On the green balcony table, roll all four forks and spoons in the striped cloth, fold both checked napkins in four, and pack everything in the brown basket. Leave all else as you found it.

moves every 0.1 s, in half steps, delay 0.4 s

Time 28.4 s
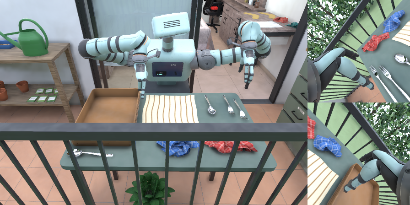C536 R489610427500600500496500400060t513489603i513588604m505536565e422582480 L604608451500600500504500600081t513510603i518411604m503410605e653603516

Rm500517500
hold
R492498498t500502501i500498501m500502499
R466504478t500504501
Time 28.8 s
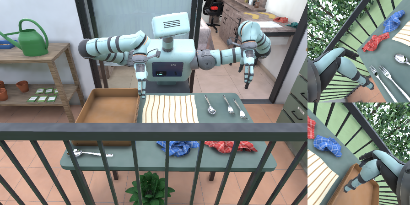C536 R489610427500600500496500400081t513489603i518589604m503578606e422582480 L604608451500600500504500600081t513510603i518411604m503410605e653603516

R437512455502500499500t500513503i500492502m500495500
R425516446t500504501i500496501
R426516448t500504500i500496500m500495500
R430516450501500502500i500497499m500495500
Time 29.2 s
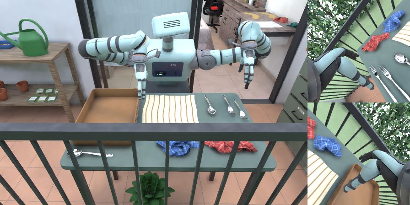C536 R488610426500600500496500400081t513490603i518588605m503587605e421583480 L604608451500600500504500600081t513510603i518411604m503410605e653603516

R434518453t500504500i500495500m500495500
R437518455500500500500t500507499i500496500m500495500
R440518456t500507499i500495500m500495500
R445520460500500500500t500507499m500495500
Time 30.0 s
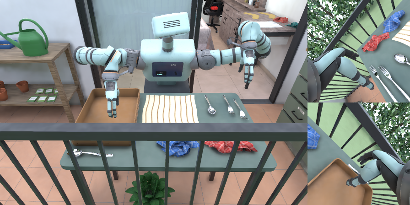C536 R459619404500600503496503400059t513505605i518576606m503576605e413592482 L604608451500600500504500600081t513510603i518411604m503410605e653603516

R456522472t500504500i500496500m500495500
R459524473i500495500e506512487
R462524474501500502500t500503500i500498500m500499500e512486493
R465526476t501513498i500492499m500495499e523456496 Le497494499
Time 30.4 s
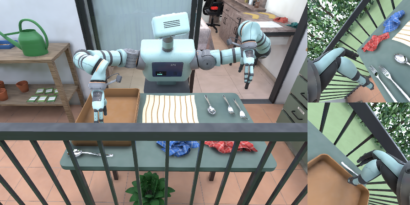C536 R448624396501600504496504400049t513509605i517571605m503570605e412596481 L604608451500600500504500600081t513510603i518411604m503410605e653603516

R472518484t500501500i500499500m500499500e531442501
R483504494t500511498i500491499m500494499e523460500
R493496500t499496500i500501500m500500501e512486497
Ri500501500e507498496
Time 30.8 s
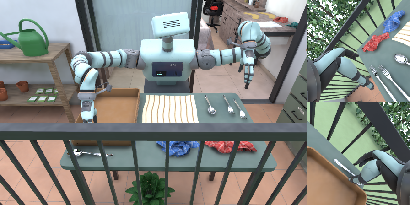C536 R439631390500600505496505400041t513513605i517567605m503566605e414592481 L604608451500600500504500600081t513510603i518411604m503410605e653603516

R498500504t500494501m500502500
hold
R499498503
hold
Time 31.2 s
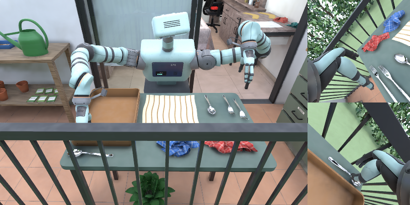C536 R436632388500600505496505400031t513519604i517562605m503563605e417586481 L604608451500600500504500600081t513510603i518411604m503410605e653603516

R496504498498500501500t500502500
R487516489497502506500t500510499i500495500m500497500
R481526483497502511500t500503500i500498500m500498500
R483528482496502514500t500503500i500496500m500495500
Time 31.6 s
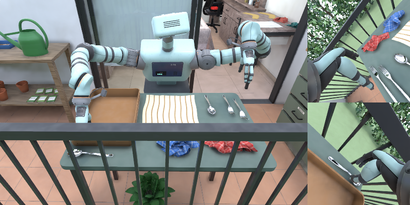C536 R436633388500600505496505400037t513515604i517564605m503564605e417586481 L604608451500600500504500600081t513510603i518411604m503410605e653603516

R488528486496502514500t500502500i500495500m500495500
R491526492495502512500
R494524497496502509500t500506499m500499500
R497526502t501515496i500491498m500496499
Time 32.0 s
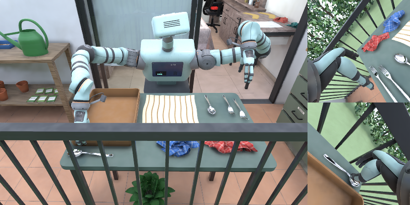C536 R432638384493600503494502400029t513520604i517561605m503562605e419589479 L604608451500600500504500600081t513510603i518411604m503410605e653603516

R498526504t500501500i500499500m500499500
R499524503t501506498i500494498m500496499
R499524503t499492502i500504501m500501501
R499524503
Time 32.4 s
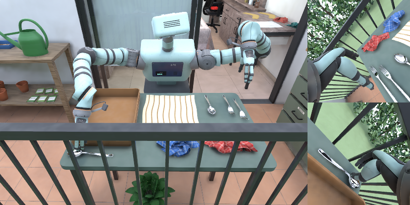C536 R431644382486599501493500400018t513526603i517555605m503557605e419591477 L604608451500600500504500600081t513510603i518411604m503410605e653603516

R499524503
R499522503t500497501
R499516503
R499506503
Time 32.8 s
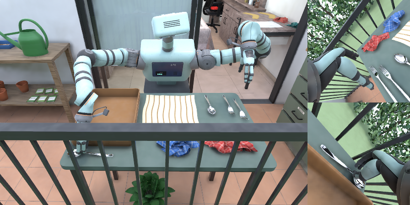C536 R430651382486599501493500400018t513525604i517554605m503556605e419593476 L604608451500600500504500600081t513510603i518411604m503410605e653603516

hold
hold
hold
hold
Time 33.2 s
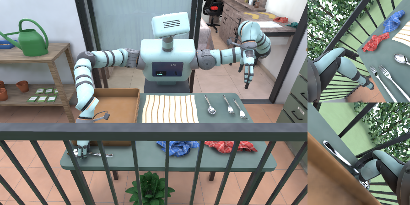C536 R430655382486599501493500400022t512522605i517556605m503557605e419595476 L604608451500600500504500600081t513510603i518411604m503410605e653603516

R500496504
R499494505
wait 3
Rt500506500i500495500m500495500
hold
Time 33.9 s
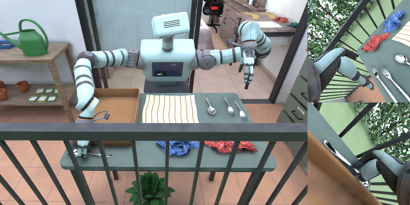C536 R430655383486599501493500400022t512522605i517556605m503557605e418595476 L604608451500600500504500600081t513510603i518411604m503410605e653603516

Rt500506500i500495500m500494500
Rt500505500i500495500m500494500
Rt500505500i500495500m500494500
Rt500505500i500495500m500494500
Rt500505500i500494500m500494500
